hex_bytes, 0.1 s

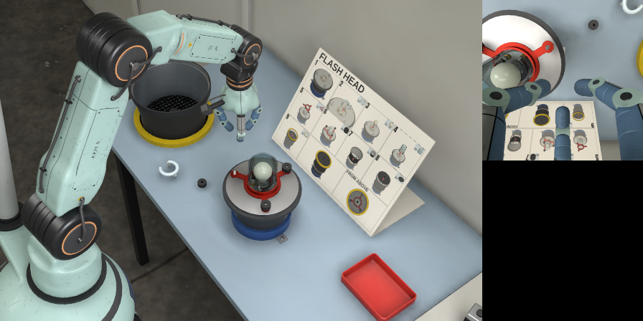R -4 1161 1124, 0 100 0, -8 0 100, 32, tips 0 -24 146, 21 12 146, -21 12 146. Base. Camera 1408, 0 75 66, 100 0 0

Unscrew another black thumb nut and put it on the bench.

6E779B7DB800800800C5C800800800800800800800800800800800800
